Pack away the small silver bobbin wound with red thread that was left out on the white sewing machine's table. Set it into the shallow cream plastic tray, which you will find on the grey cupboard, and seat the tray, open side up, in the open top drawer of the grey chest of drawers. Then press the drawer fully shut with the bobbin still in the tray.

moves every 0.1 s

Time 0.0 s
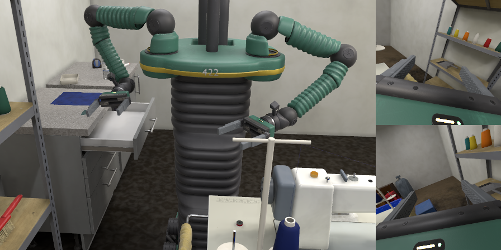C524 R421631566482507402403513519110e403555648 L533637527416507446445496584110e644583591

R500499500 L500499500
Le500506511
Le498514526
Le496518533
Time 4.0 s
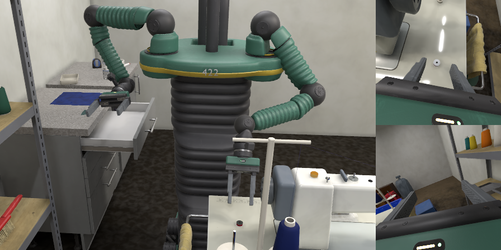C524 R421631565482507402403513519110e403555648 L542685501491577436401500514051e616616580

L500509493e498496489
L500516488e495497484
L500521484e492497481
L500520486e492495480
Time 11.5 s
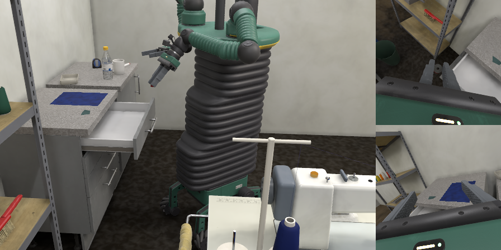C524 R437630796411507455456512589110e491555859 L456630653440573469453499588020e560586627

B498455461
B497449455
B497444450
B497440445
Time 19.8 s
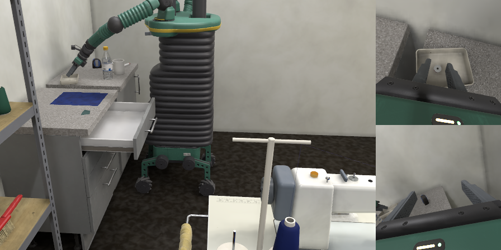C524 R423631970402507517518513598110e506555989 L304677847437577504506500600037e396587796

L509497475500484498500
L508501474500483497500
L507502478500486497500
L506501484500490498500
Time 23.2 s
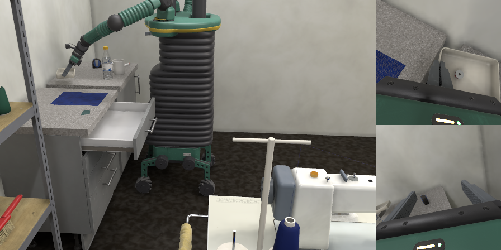C524 R423631970402507517518513598110e506555989 L302671821441580488479500598002e399583786

L499497485
L500497492
L501498497
hold
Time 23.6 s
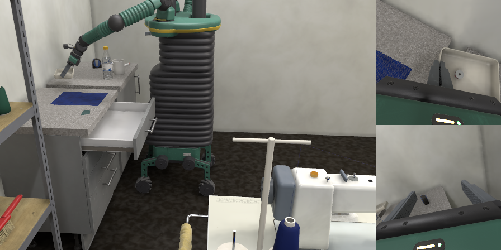C524 R423631970402507517518513598110e506555989 L302671816441580488479500598002e400583784

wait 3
L501498500
hold
L501498500
hold
hold
L506499496
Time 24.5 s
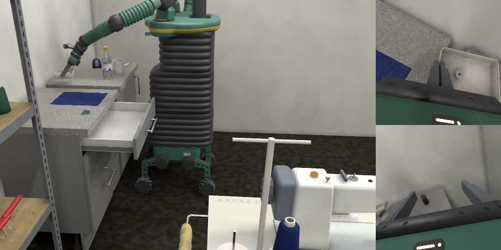C524 R423631970402507517518513598110e506555989 L302671817441580488479500598002e400583784

L513499492500501500500
L523499484500502500500
L532499477501502500500
L539500472501503500500
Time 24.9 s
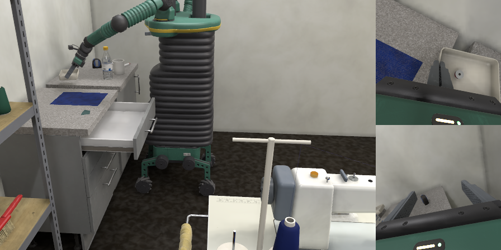C524 R423631970402507517518513598110e506555989 L313671809441580489482500598002e406582774

L543501470500503500500
L544501469500503500500
L544501469500503500500
L544501469500504499500e542494470
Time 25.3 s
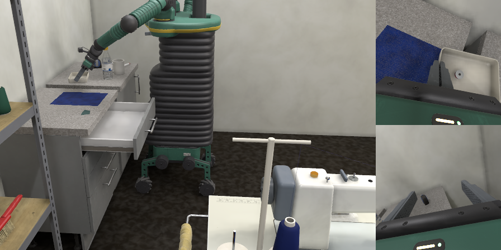C524 R423631970402507517518513598110e506555989 L331672796440580492487500599002e421580759

L545501469501504499500
L545501470501503500500
L544501470500503500500
L544501470500503500500
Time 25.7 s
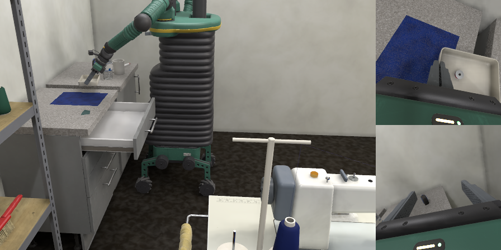C524 R423631970402507517518513598110e506555989 L349673784440580495492500600002e441577748

L544500469500503500500
L544501470500504500500
L544501470500504499500
L544501470500503499500
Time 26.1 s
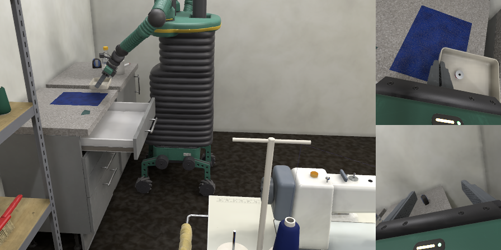C524 R424631970402507517518513598110e506555989 L368673771440580498497500600002e460570743

L543500470500503500500
L543501471500503500500
L543501470501503500500
L543501470500503500500
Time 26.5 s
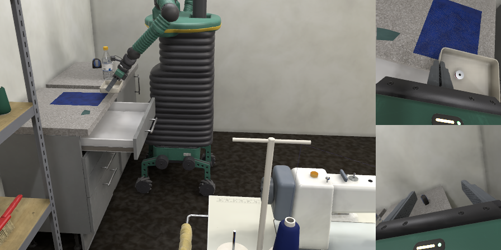C524 R424631970402507517518513598110e506555989 L387674758440580501502500600002e477563743

L543501471500503500500
L540501473500503500500
L535500476500503500500
L525500482500502499500
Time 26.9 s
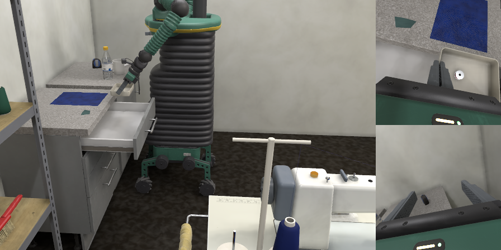C524 R424631970402507517518513598110e506555989 L403675747440580504506500600002e489558746

L516500489
L507499495
L502499498500500500500
hold
hold
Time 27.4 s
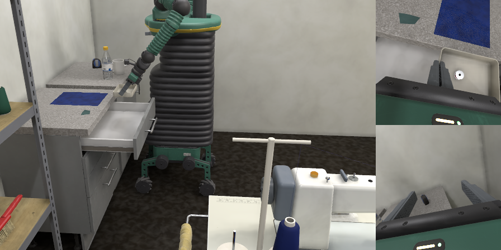C524 R424631970402507517518513598110e506555989 L406675744440580504507500600002e491557747

hold
hold
L498499501
hold
L498499501
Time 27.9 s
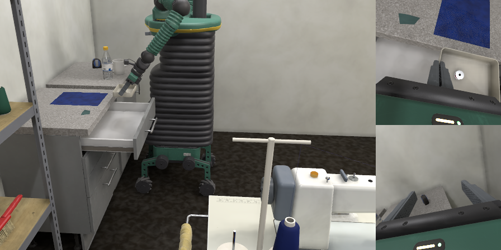C524 R424631970402507517518513598110e506555989 L405675745440580504507500600002e491557747

hold
hold
hold
L500505500
L500513500
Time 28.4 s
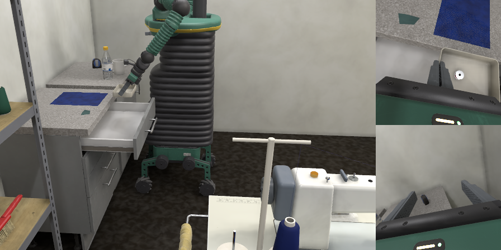C524 R424631970402507517518513598110e506555989 L405676745440580504507500600002e491558747

L500525500
L501537500
L501545501
L501549500
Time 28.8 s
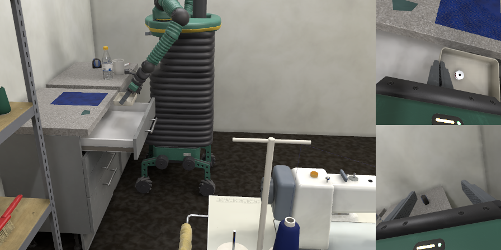C524 R424631970402507517518513598110e506555989 L405691745440580505507499600002e490572748

L501549500
L501545501
L501534501
L501524500
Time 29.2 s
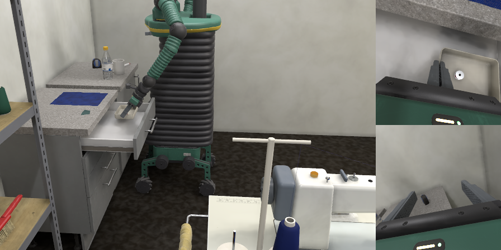C524 R424631970402507517518513598110e506555989 L405710745440580505507500600002e486590753

L500516500
L500513500
L500510500
L500508500
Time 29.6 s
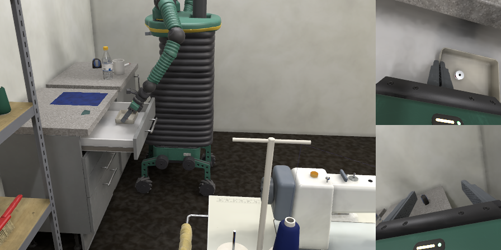C524 R424631970402507517518513598110e506555989 L406717745440580504507500600002e484595755

L500504500
hold
hold
hold
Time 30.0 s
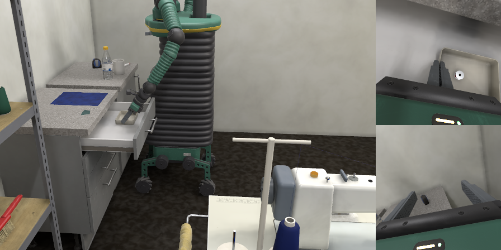C524 R424631970402507517518513598110e506555989 L406718745440580504507500600002e484596756

L500500500500501500528
hold
L499500500500500500500
hold
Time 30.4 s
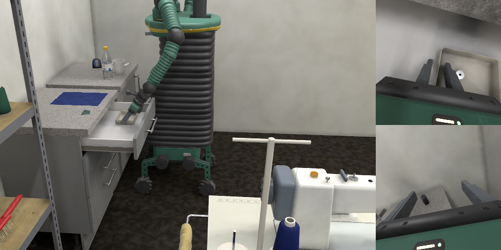C524 R424631970402507517518513598110e506555989 L406718745440580505508500600030e484597756

L500498500
L500493499
L500485499
L500472500
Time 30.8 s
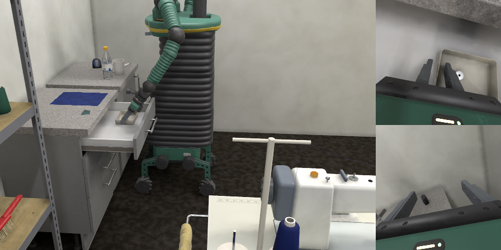C524 R424631970402507517518513598110e506555989 L406716745440580504507500600030e485594754

L501461501
L502455502
L504456502
L503471502
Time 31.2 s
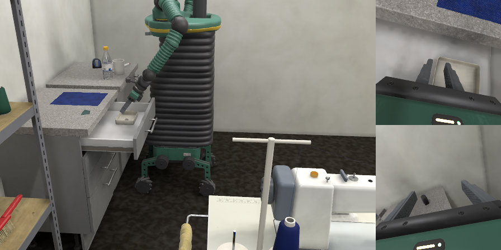C524 R424631970402507517518513598110e506556989 L407698745440580504507500600030e490578749

hold
L500498500
hold
Le498499499
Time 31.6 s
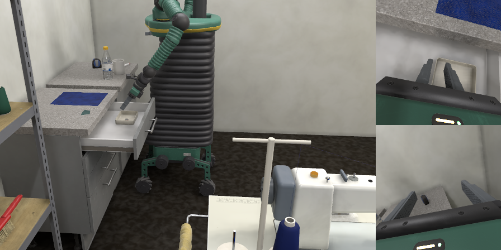C524 R424631970402507517518513598110e506555989 L407696745440580504507500600030e490576749

Le497498498
Le497498498
Le496498498
Le496497498
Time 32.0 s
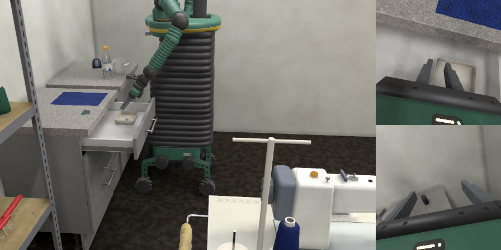C524 R424631970402507517518513598110e506555989 L407696745440580505507500600030e489575748

Le494497497
Le492495496
Le486492494
L499499501e476488491
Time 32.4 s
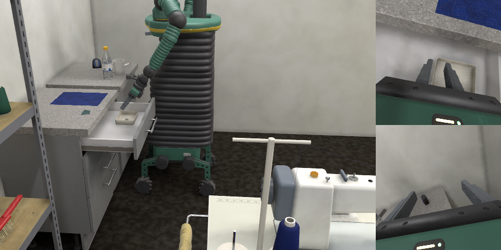C524 R424631970402507517518513598110e506555989 L407696745440580505507500600030e485573747

Le466484489
Le454482489
Le448483492
Le445487497
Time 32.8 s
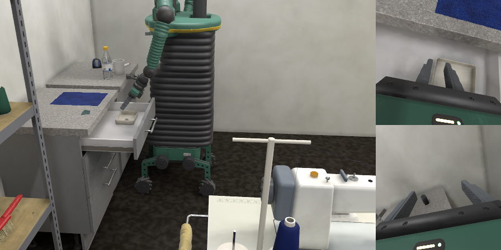C524 R424631970402507517518513598110e506555989 L407696745440580505507500600030e467566742

L500499500e446491501
Le443496506
L505497502500499500470e456497507
L516488506500498501500e483491503
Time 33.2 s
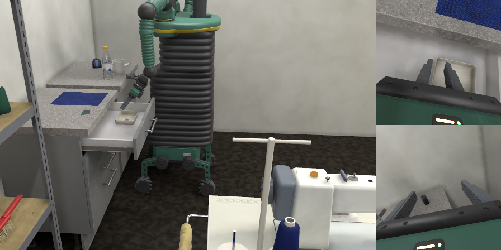C524 R423631970402507517518513598110e506555989 L407695745440580504507500600027e446563744

L531486513500497501500
L542490518500496502500
L547496521500496503500
L548499522500496503500
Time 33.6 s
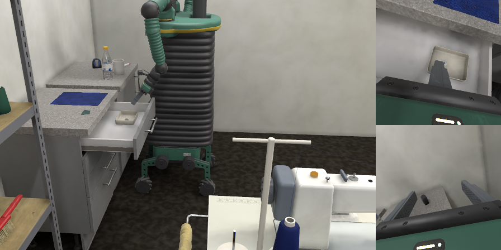C524 R424631970402507517518513598110e506555989 L424691752438578501502500600000e453562743

L548499521500496503500
L548499521500496502500
L548499521500496502500
L547501521500495502500
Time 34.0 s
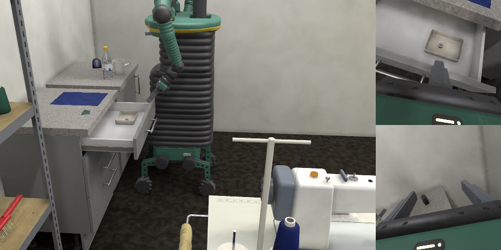C524 R424631970402507517518513598110e506555989 L444691760435576496495501600000e469567743

L542505519500495503500
L531513515500496503500
L518525511500496502500
L504537506500496502500
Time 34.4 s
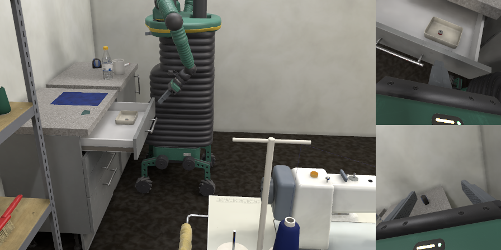C524 R424631970402507517518513598110e506555989 L458697767432573492488501599000e482577747

L494544502500496502500
L490544500500496501500
L491537500500496501500
L494526500500497500500
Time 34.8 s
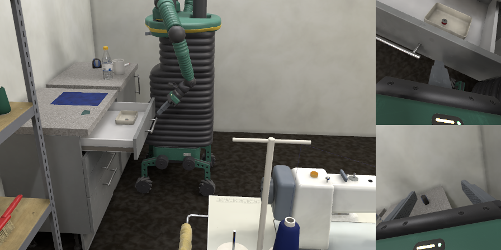C524 R424631970402507517518513598110e506555989 L455716768430571488483500599000e485594755

L496514499
L498505499
hold
hold
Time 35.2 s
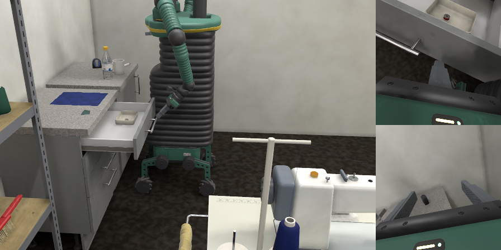C524 R424631970402507517518513598110e506555989 L454720767430571487482500598000e485598756

hold
L494499501500499500500
L487499501e492501499
L483500501500500500500
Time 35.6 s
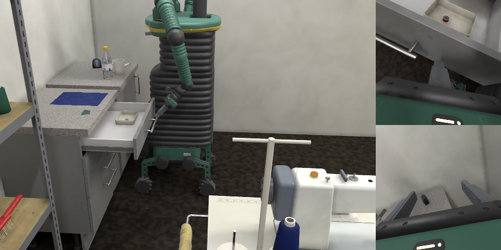C524 R424631970402507517518513598110e506555989 L451719768430571487481500598000e483598756

L479500501
L472499502
L463498502500501500500
L455498502500502501500
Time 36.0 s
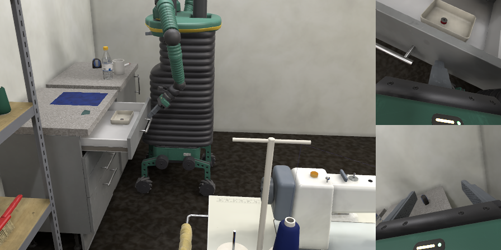C524 R424631970402507517518513598110e506555989 L439720769431571487482500598000e478597755

L452499503500502501500
L451499503500502501500
L452498503500502501500
L453498502500502501500
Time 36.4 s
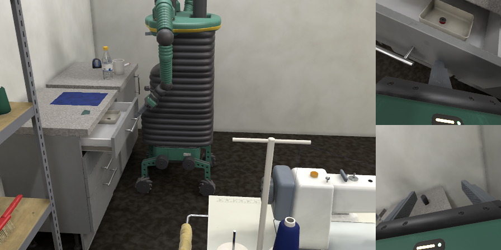C524 R424631970402507517518513598110e506555989 L419720770430571489485500599000e469597753

L452498502500502501500
L452498503500502501500
L453498503500502501500
L455498503500502501500
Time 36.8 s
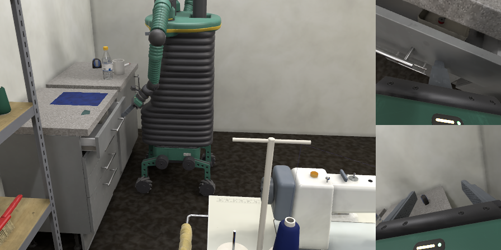C524 R424631970402507517518513598110e506555989 L399720771430571491488500599000e459598754

L459498502500502501500
L469498502
L478498501
L484499501
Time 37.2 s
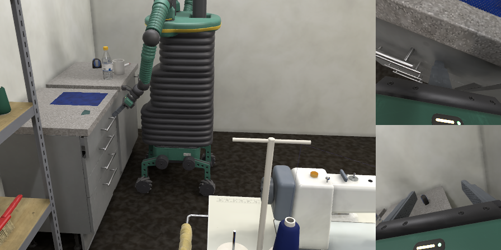C524 R424631970402507517518513598110e506555989 L386720772430571492489500599000e451598755

L486499501
L488499501
L489499501
L494499500
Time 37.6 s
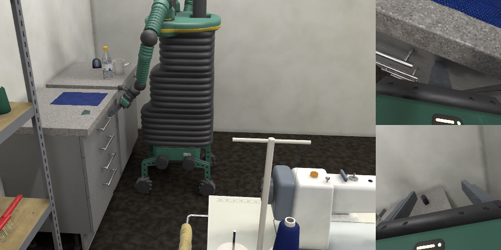C524 R423631970402507517518513598110e506555989 L382720773430571492489500599000e448599756

hold
hold
hold
L504497500500500500540
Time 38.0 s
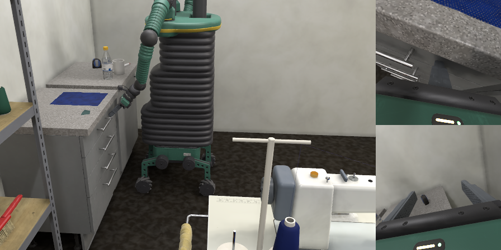C524 R424631970402507517518513598110e506555989 L382720773430571492489500599000e447599756

L512494500500500500540
L525489500500500500540
L536485499500500500540
L542484500500500500540
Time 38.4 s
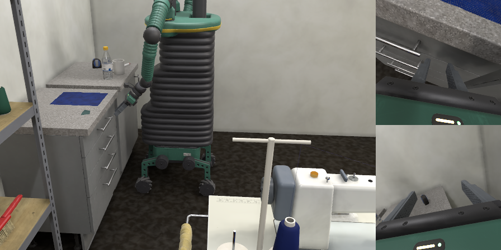C524 R423631970402507517518513598110e506555989 L393715772430571492489500599048e452595753

L541485500500501501529
L530488500
L519492500500500500500
L509496500
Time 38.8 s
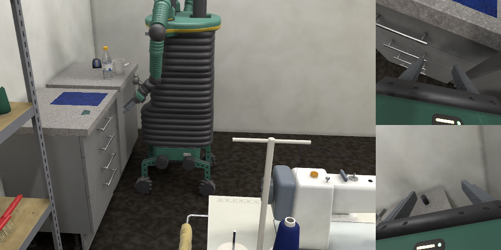C524 R424631970402507517518513598110e506555989 L405711772430571492490500599069e459590750

hold
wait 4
L501500500
hold
hold
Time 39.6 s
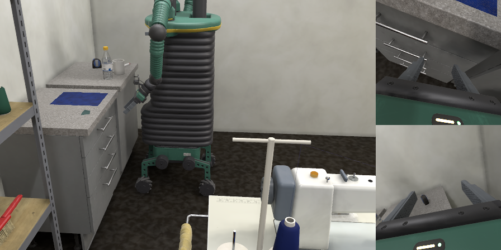C524 R424631970402507517518513598110e506555989 L405711772430571492490500599069e460590750

hold
hold
hold
hold
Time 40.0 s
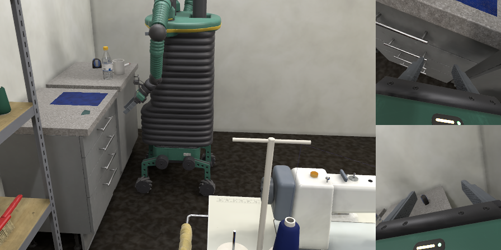C524 R424631970402507517518513598110e506555989 L405711772430571492490500599069e460590750

hold
hold
hold
hold
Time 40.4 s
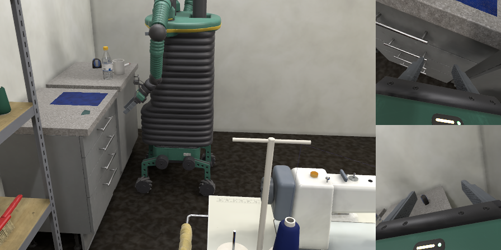C524 R424631970402507517518513598110e506555989 L405711772430571492490500599069e460590750

done
